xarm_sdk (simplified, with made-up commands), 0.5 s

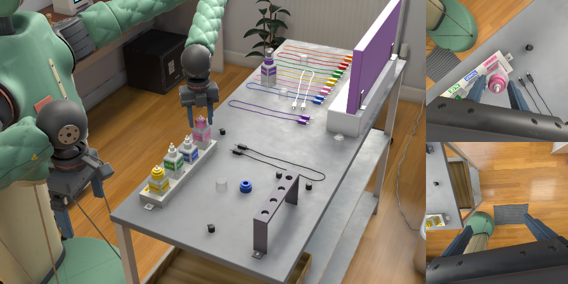R 524 -444 287, 0 0 -100, 0 -100 0, 110. L 540 167 116, 0 0 -100, 87 50 0, 47. Base. Camera 1051 -1091 998, -29 76 -58, 95 32 -4
right.set_servo_cartesian([523.5, -444.0, 286.6, 180.0, 0.1, 0.0])
right.set_gripper_position(850)
left.set_servo_cartesian([539.6, 166.8, 116.4, -180.0, -0.1, 119.7])
left.set_gripper_position(363)
base.move(0.0, 0.0, 0.0)

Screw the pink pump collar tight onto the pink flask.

right.set_servo_cartesian([523.6, -443.9, 286.6, 179.9, 0.1, 0.0])
left.set_servo_cartesian([539.7, 166.4, 116.0, -180.2, 0.1, 172.9])
left.set_gripper_position(364)
